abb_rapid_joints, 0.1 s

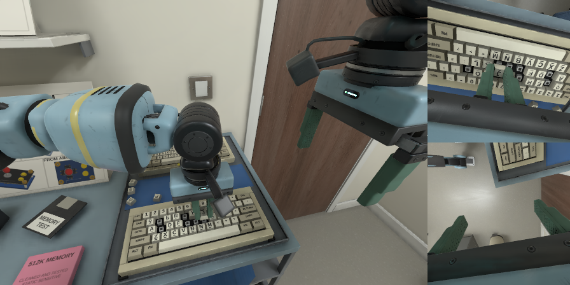R joints 154 42 -93 112 -55 100 -31, 389 -175 231, -1 0 -100, 97 22 -1, 110. L joints 130 18 -95 107 103 -86 99, 420 23 61, 0 0 -100, -20 98 0, 17. Torso joints 411. Camera 199 0 400, 82 0 -57, 0 -100 0
T_ROB_R: MoveAbsJ [154.2,42.1,-93.5,112.0,-55.1,99.6,-30.9], vmax, fine, tool0;
T_ROB_R: g_MoveTo 109.7;
T_ROB_L: MoveAbsJ [130.4,18.3,-95.1,107.1,102.6,-85.5,99.1], vmax, fine, tool0;
T_ROB_L: g_MoveTo 16.7;
Set_torso [411.4];

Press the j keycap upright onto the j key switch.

T_ROB_R: MoveAbsJ [154.2,42.1,-93.5,112.0,-55.1,99.6,-30.8], vmax, fine, tool0;
T_ROB_L: MoveAbsJ [130.3,18.1,-95.2,107.1,102.9,-85.6,100.9], vmax, fine, tool0;
T_ROB_L: g_MoveTo 10.0;
